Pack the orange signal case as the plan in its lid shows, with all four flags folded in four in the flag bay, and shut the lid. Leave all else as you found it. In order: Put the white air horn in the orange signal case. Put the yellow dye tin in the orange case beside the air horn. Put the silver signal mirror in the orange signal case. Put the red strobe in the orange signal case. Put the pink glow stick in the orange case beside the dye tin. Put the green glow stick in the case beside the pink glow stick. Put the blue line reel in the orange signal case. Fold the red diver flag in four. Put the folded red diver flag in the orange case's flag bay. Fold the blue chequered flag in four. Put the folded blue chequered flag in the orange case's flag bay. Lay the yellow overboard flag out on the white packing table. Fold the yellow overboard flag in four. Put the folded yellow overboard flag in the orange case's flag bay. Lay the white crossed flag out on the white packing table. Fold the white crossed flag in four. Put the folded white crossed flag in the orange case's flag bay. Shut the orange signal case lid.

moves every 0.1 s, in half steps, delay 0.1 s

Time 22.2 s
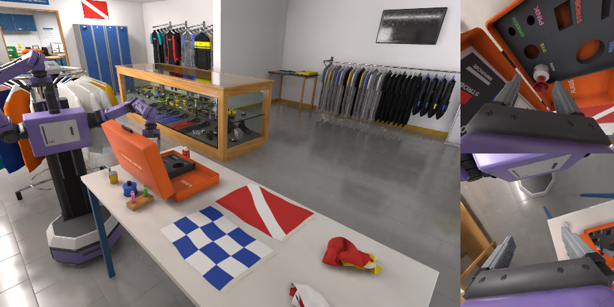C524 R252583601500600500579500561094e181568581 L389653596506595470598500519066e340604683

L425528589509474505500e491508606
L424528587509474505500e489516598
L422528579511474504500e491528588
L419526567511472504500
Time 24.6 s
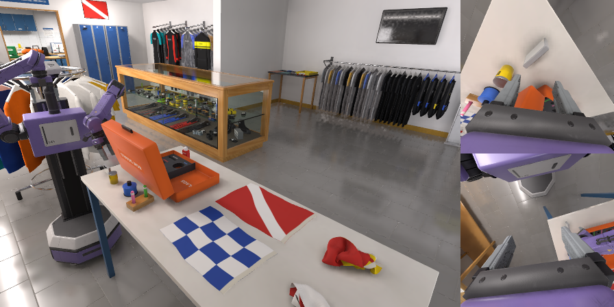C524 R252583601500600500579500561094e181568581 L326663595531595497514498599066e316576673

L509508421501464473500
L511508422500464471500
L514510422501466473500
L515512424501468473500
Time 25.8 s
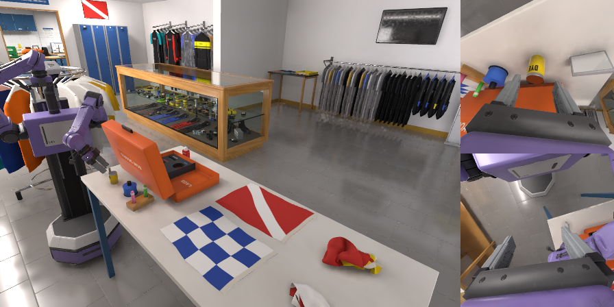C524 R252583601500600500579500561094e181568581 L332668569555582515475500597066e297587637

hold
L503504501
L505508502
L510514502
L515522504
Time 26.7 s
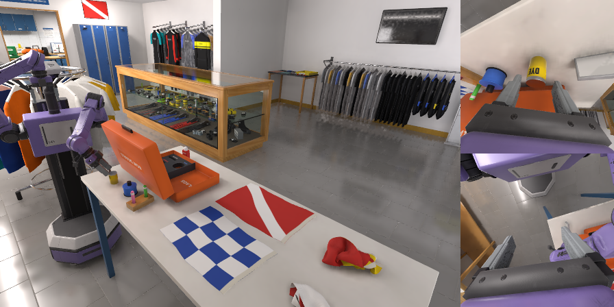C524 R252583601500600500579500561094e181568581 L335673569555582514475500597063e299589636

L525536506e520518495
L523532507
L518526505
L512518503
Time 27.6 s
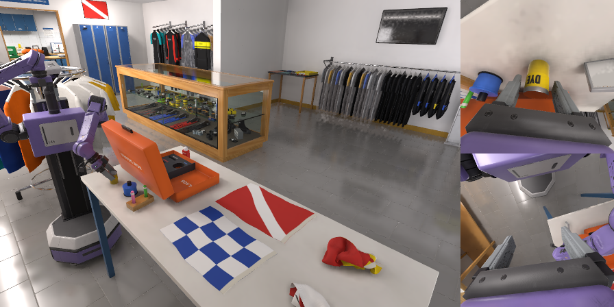C524 R252583601500600500579500561094e181568581 L340680570555582514475500597063e302593635

L500500500500500500460
L500500500500500500460
L500500500500500500490
L500500500500500500490
L500500500500500500490
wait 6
L496492500
L489482501
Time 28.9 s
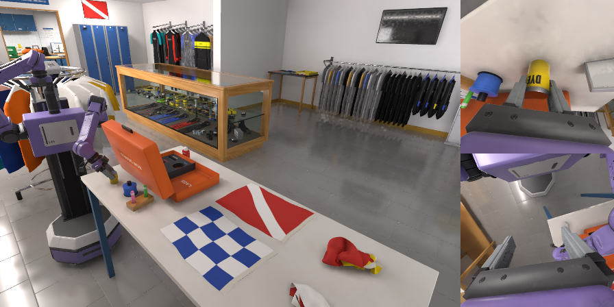C524 R252583601500600500579500561094e181568581 L341680571555582514475500597043e302593635

L478466504
L469452508501504502500
L456442514500508504500e490454536
L450438521500514509500
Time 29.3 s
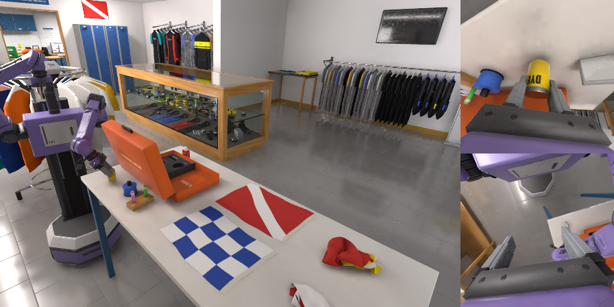C524 R252583601500600500579500561094e181568581 L337675571555582514476500597043e301590636

L445440528498522514500
L444446536498528519500
L441450539500532522500
L443454543500534522500e534460586
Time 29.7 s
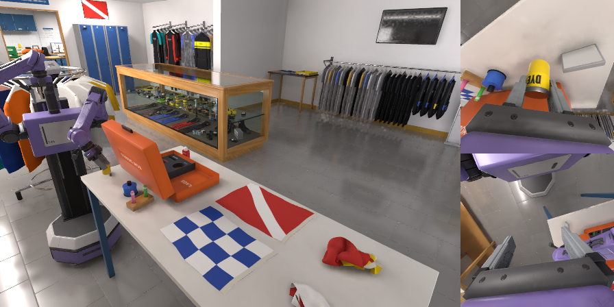C524 R252583601500600500579500561094e181568580 L329667575550586507487500599043e301581645

L451458545500536522500e543470590
L463464548500538522500e549478594
L482470555501540521500e554488596
L500476560502540519500e558498599
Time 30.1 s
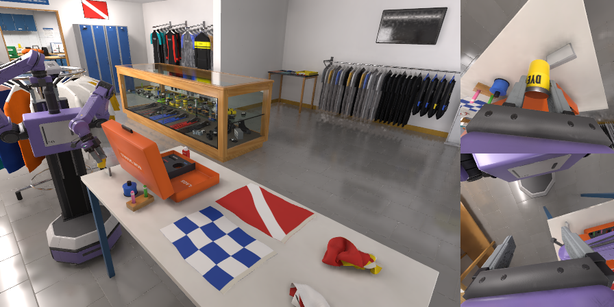C524 R252583601500600500579500561094e181568580 L322660583541591498506499600043e307576658

L516482566503540516500e564510602
L528486569502540514500
L538490571503542512500
L542492571502542510500
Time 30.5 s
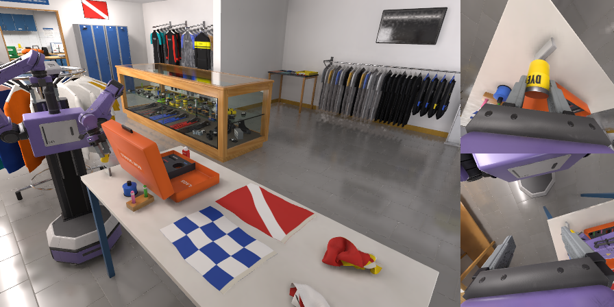C524 R252583601500600500579500561094e181568580 L324657592531595491528500596043e316576673

L547494571503542507500e559546605
L553496570503542505500
L559498567502542504500
L562500566501544502500e544574601
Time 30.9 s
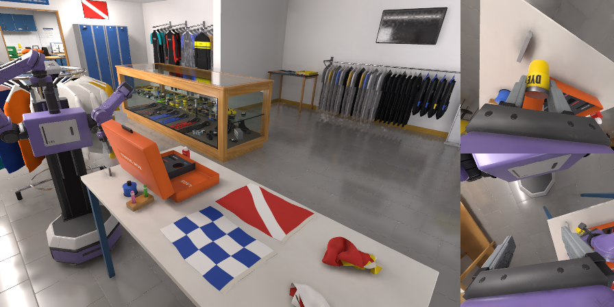C524 R252583601500600500579500561094e181568580 L332656603525596486549500587043e326582690

L564500565502544499500e546592598
L565500562502544499500e547612590
L569498552499542498500e541616578
L576500539496540497500
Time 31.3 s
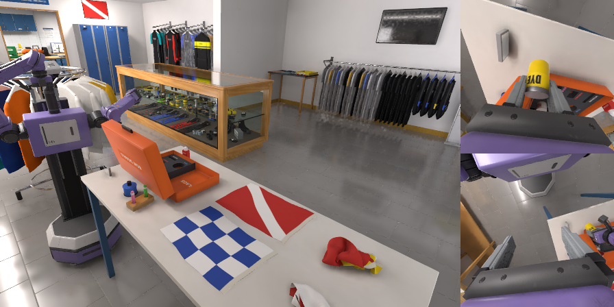C524 R252583601500600500579500561094e181568580 L342656613520596481568500573043e333595705

L584500518492540493500
L590500499488540493500
L595498481484538490500
L597498472481538489500
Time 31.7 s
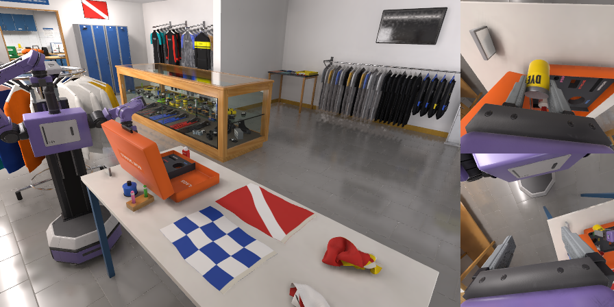C524 R252583601500600500579500561094e181568581 L355656615517595473583501556043e337609714

L599498466481538489500
L598498464481538489500
L593500463481536489500
L584504458481532489500
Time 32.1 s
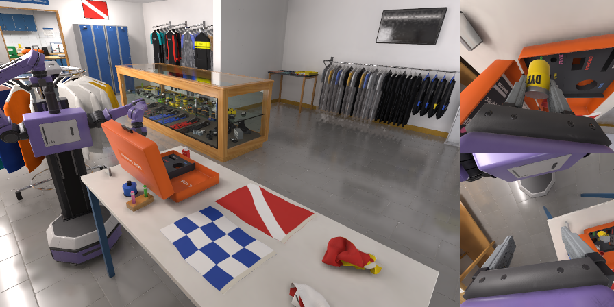C524 R252583601500600500579500561094e181568581 L370656610515591461592502538043e339613713

L571512453482528491500
L555520447483524492500
L541528445484518494500
L529532444485514496500
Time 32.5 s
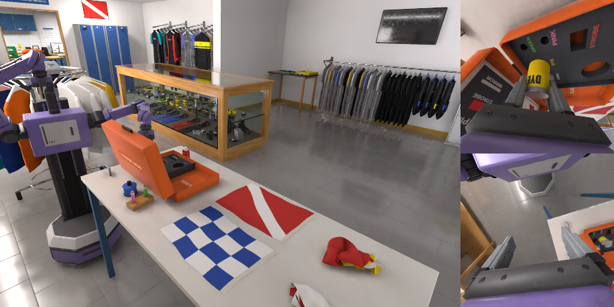C524 R252583601500600500579500561094e181568581 L381659603512586451597500524043e341613708

L519536451488510497500
L513538458490508498500
L506538471
L502536481
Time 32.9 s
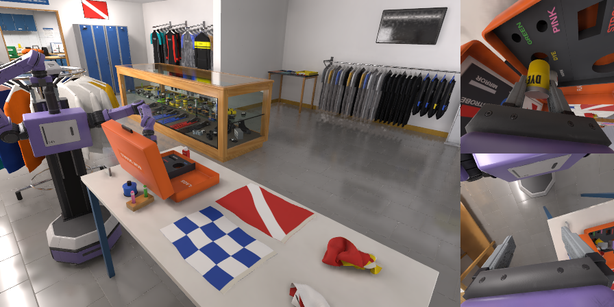C524 R252583601500600500579500561094e181568581 L384664596510583445598500518043e342614703

L502530490497502499500
L500522496
hold
hold
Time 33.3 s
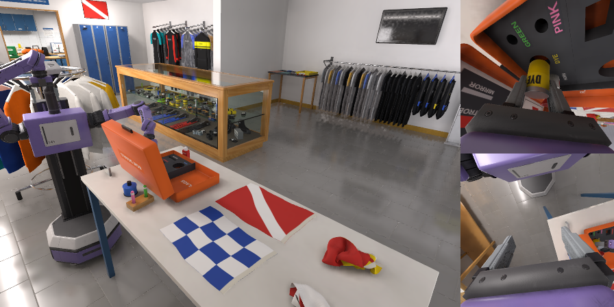C524 R252583601500600500579500561094e181568581 L384669594509582443599500517043e343615701

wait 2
L500500500
hold
L499500498
L499502498
L501504497
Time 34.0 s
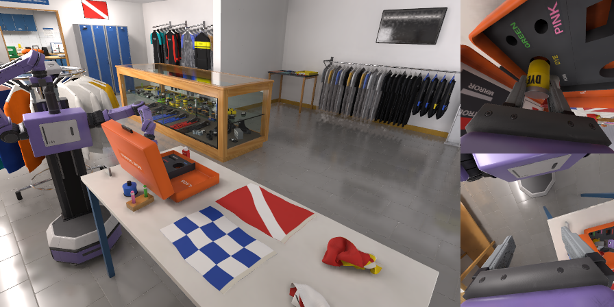C524 R252583601500600500579500561094e181568581 L384670594509582443599500517043e343615700

L501506497
L501508497
L499510498
L499514498
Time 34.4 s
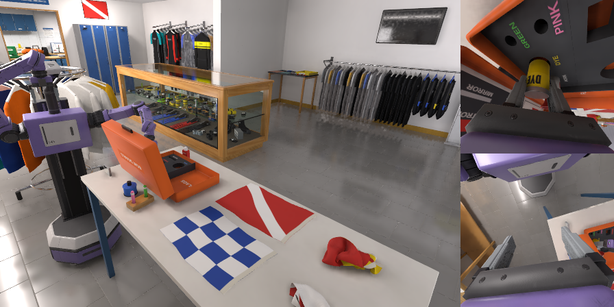C524 R252583601500600500579500561094e181568581 L385671594509582443599500517043e343615700

L498518501
L500520500
L500520500
L500520500
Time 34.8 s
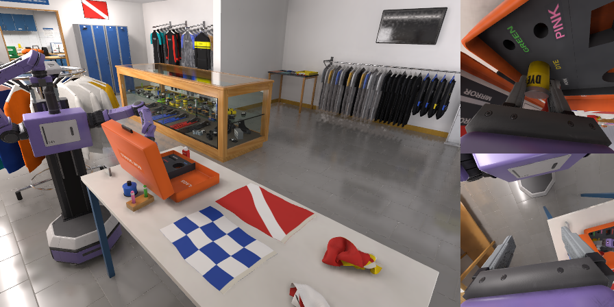C524 R252583601500600500579500561094e181568581 L384673594509582443599500517043e343616700

L500520500
L498520501
L498516501
L498512501
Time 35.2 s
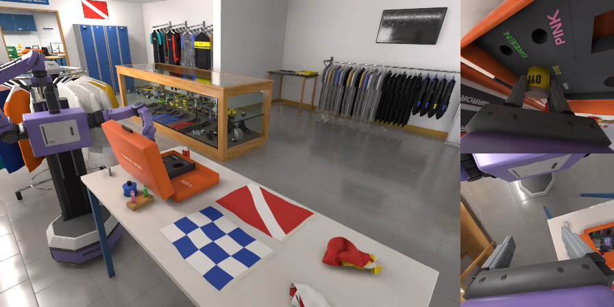C524 R252583601500600500579500561094e181568581 L384677594509582443599500516043e344617699

L500508500
hold
L500502500
hold
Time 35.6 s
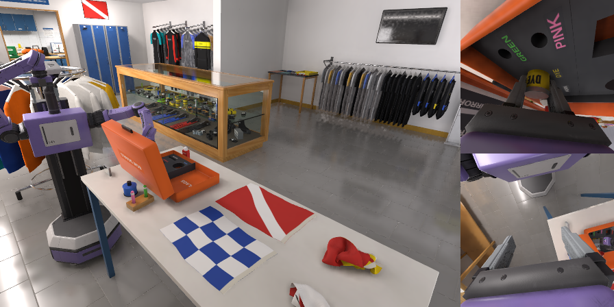C524 R252583601500600500579500561094e181568581 L384678594509582443599500517043e344617699

hold
L500500500500500500515
hold
hold
hold
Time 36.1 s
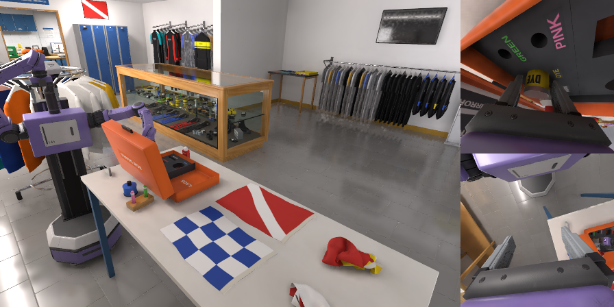C524 R252583601500600500579500561094e181568581 L384678594509582443599500517058e344617699

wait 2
L499494503
L498486505
L497474512
L495460518
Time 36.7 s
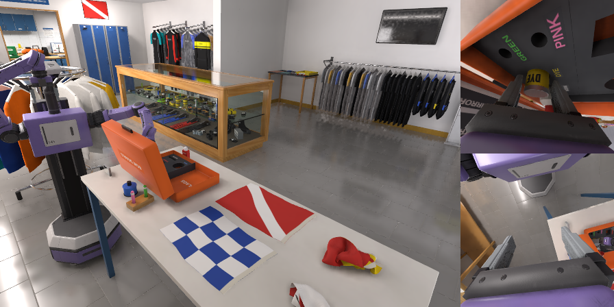C524 R252583601500600500579500561094e181568581 L384677594509582443599500516058e344617699

L495444522
L494430525
L492418526e490492531
L491414528503498501500e490490529
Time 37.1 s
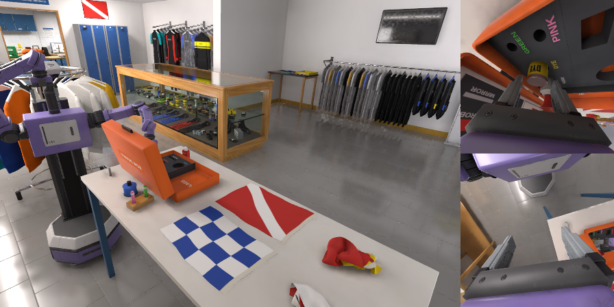C524 R252583601500600500579500561094e181568581 L384669597509582443599500517058e343616703

L486424535507494501500e490492529
L478440546512490503500e490494529
L468462559519484507500
L459484573524478509500
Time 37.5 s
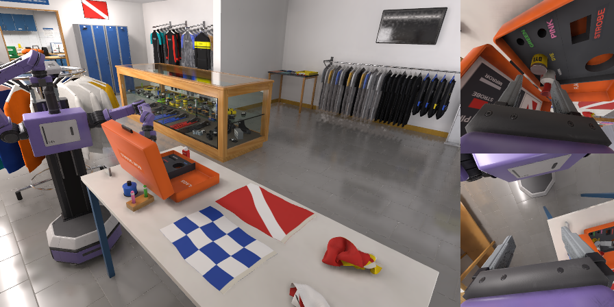C524 R252583601500600500579500561094e181568580 L381657603511584447598500520058e341615708

L451502583528474509500
L445512586531472510497
L438516578532470511500
L430516567530470512495
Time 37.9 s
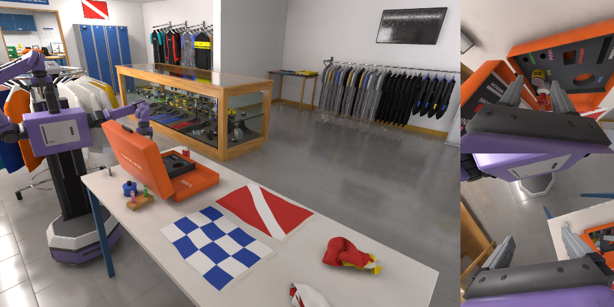C524 R252583601500600500579500561094e181568580 L374657615513591460595501533055e339616715

L418516546528468513500
L408512526526468512494
L399510506524466513500
L395510492521466512496e499448465
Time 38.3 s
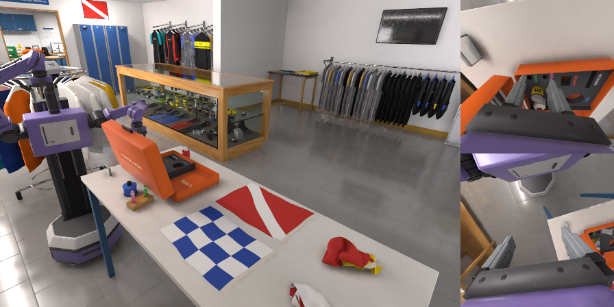C524 R252583601500600500579500561094e181568580 L362659623513596476588501548044e338616718

L392510478519470511500e498440454
L396510467513474509500e497438446
L403510453508480507500e495436438
L408510442504484505497e493436430
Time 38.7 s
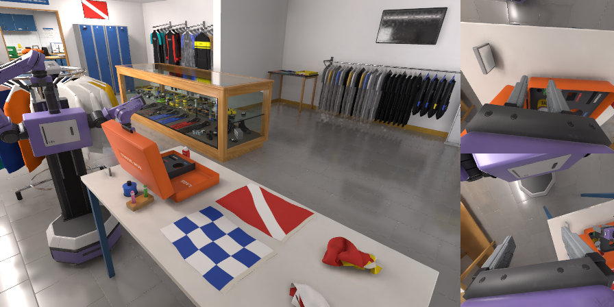C524 R252583601500600500579500561094e181568580 L346660620511599487579500562040e337607712

L411510434501488502500e492440422
L413512428500490500500e489444417
L417514427497492499500
L421516427497492499500
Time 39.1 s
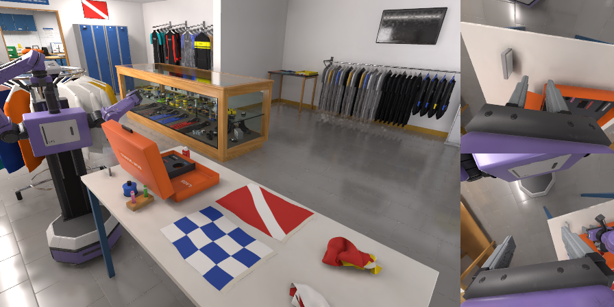C524 R252583601500600500579500561094e181568580 L332662610511599489574499567037e336597700

L428520432496494500500
L439522441496496500497
L454522453497498499497e490488443
L469520468
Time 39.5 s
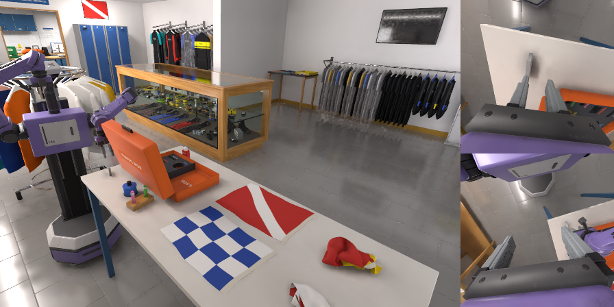C524 R252583601500600500579500561094e181568581 L321665600512599489571499570034e333590687

L482514482
L491508491498500501500
L496502497
hold
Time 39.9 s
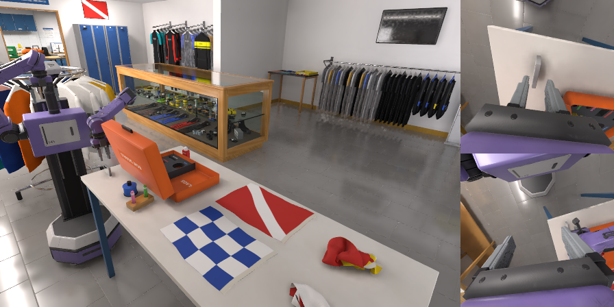C524 R252583601500600500579500561094e181568581 L318667597512599488571499570034e332590682

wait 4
L502504499
L502508499
L503518496
L505526496
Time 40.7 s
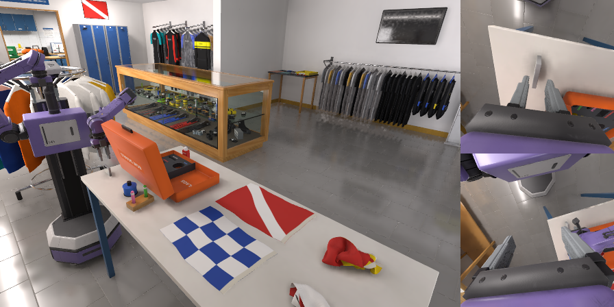C524 R252583601500600500579500561094e181568581 L318668597512599488571500570034e332590682

L505536496
L506542495500500500497
L506546493
L507546492
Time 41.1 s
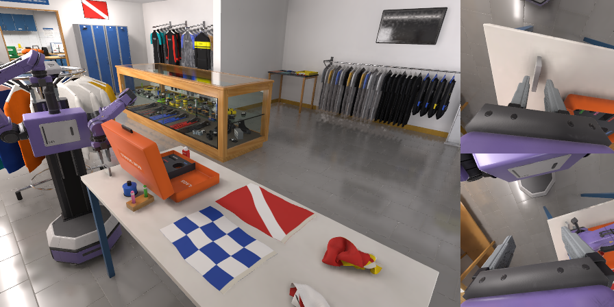C524 R252583601500600500579500561094e181568581 L319672596512599488571500570031e333591680

L506544493e511520481
L506540495
L505532496
L505522497
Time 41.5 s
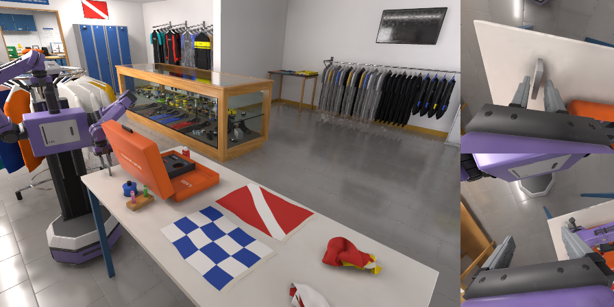C524 R252583601500600500579500561094e181568581 L320679595512599488571500570031e334594677

hold
hold
L500502500
hold
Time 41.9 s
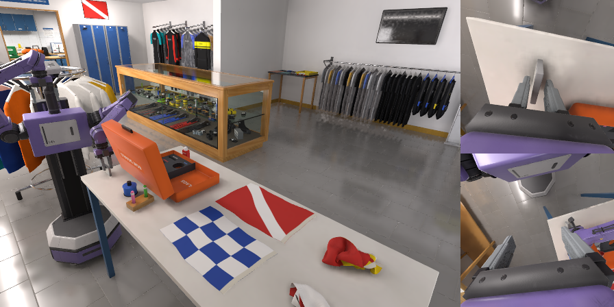C524 R252583601500600500579500561094e181568580 L321682595512599488571500570031e334595676

hold
L500500500500500500469
hold
hold
hold
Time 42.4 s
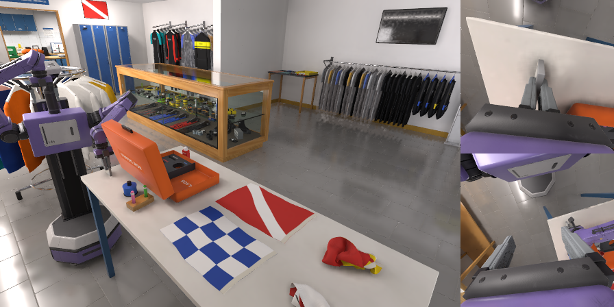C524 R252583601500600500579500561094e181568580 L321682595512599488571500570011e335595676

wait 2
L498490501
L498478501
L501458506
L507442514
L518432529e498488552
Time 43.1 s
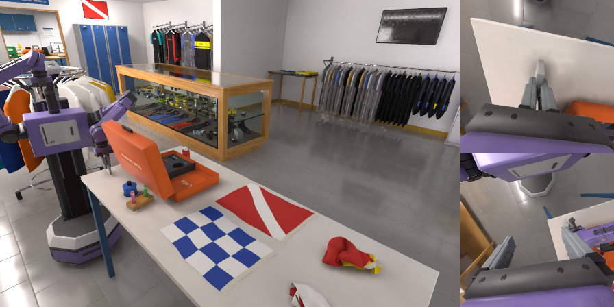C524 R252583601500600500579500561094e181568580 L321679595512599488571500570011e334594677

L530428544e501494572
L544434561e506508588
L557442575e507518599
L566450584e508530605
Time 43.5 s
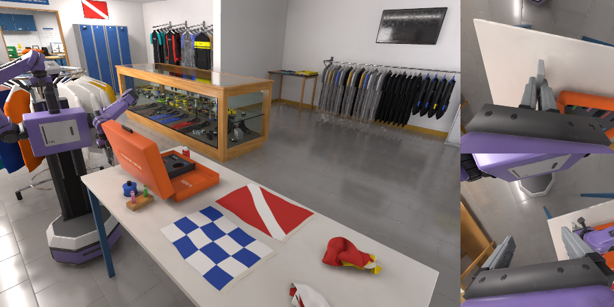C524 R252583601500600500579500561094e181568580 L325668602512598487571500570011e334593687

L572454586e505538604
L578462580e504544593
L585468572e504548578
L596478563e505548562
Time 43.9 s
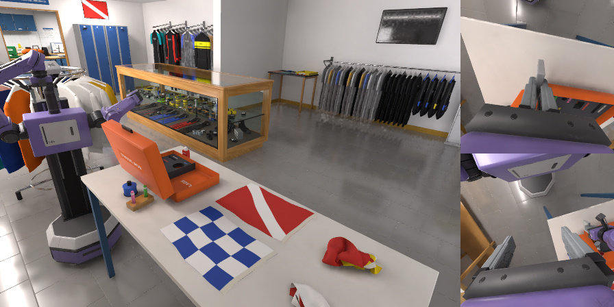C524 R252583601500600500579500561094e181568580 L337661614512598487571501570011e336598703

L605486554e505546548
L613494546e506542535
L615496543e505536524
L618498539e506532517
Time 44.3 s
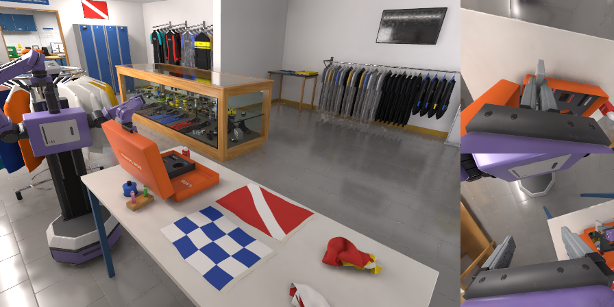C524 R252583601500600500579500561094e181568580 L352659622511599487571501570011e337605712

L618498539
L619498541
L619498541
L616498540
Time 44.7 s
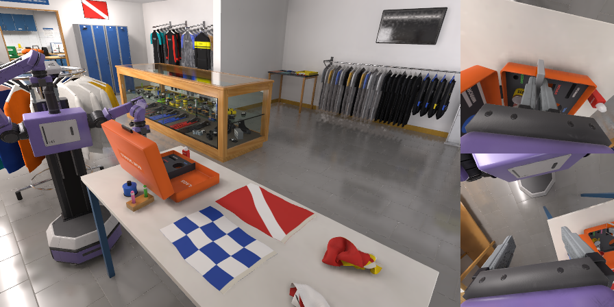C524 R252583601500600500579500561094e181568580 L371658628511599488571501570011e337610714

L615498538
L611498534
L607502529
L597506523
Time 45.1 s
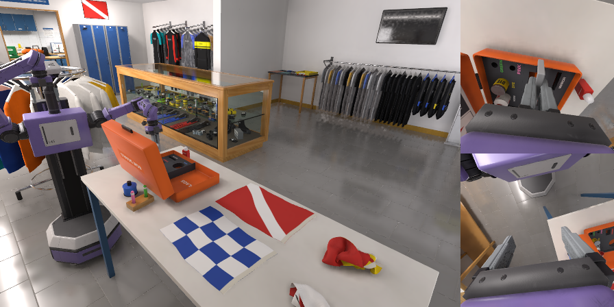C524 R252583601500600500579500561094e181568580 L388658633511599488571501570011e338610712

L589510515e512500461
L579514507
L570518502
L555524500
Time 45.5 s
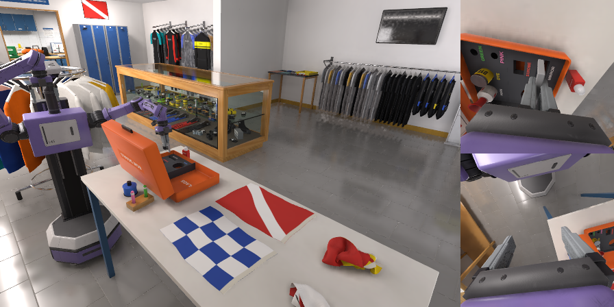C524 R252583601500600500579500561094e181568580 L402660636511599488571501570011e340609706

L544530499
L529536500
L515540499
L506540499
